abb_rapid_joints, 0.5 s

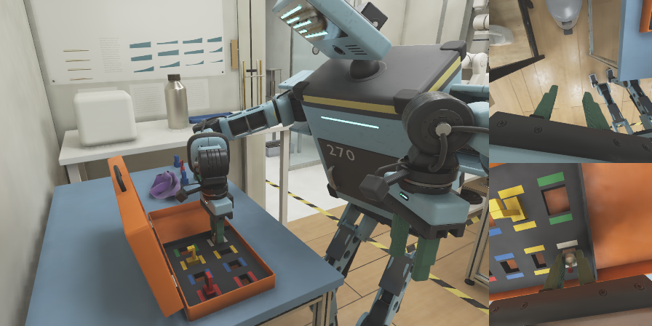R joints 98 35 -79 104 74 -93 76, 487 -149 834, 0 0 -100, -16 -99 0, 20. L joints 129 65 -88 121 100 -98 27, 421 302 998, 0 0 -100, -50 -87 0, 44. Torso joints 396. Base. Camera 832 462 1293, -55 -76 -34, -80 59 -3
T_ROB_R: MoveAbsJ [97.9,35.2,-79.1,104.0,73.9,-93.1,76.0], vmax, fine, tool0;
T_ROB_R: g_MoveTo 19.8;
T_ROB_L: MoveAbsJ [129.0,64.9,-88.4,121.2,100.2,-97.5,27.0], vmax, fine, tool0;
T_ROB_L: g_MoveTo 44.0;
Set_torso [395.6];
Set_base [0.0,0.0,0.0];

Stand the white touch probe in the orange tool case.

T_ROB_R: MoveAbsJ [97.8,35.2,-79.2,104.0,73.8,-93.0,76.0], vmax, fine, tool0;
T_ROB_R: g_MoveTo 34.8;
Set_base [-0.1,0.0,0.0];
